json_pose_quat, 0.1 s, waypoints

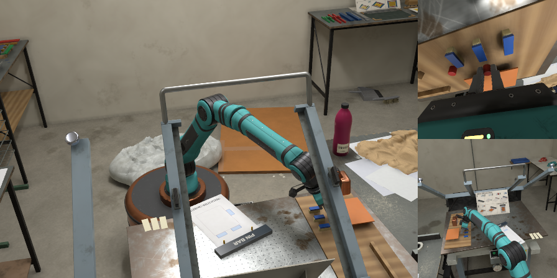R 1028 -49 43, 25 35 -90, -81 59 0, 16. Base. Camera 1736 -1172 1090, -67 55 -49, 66 75 -6
{"arm": {"position": [1.028, -0.049, 0.043], "rotation": [0.194, -0.443, 0.870, 0.100], "gripper": 0.016}, "base": [0.000, 0.000, 0.000]}

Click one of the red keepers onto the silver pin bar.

{"arm": {"position": [0.996, -0.112, 0.079], "rotation": [0.206, -0.348, 0.912, 0.076], "gripper": 0.000}}
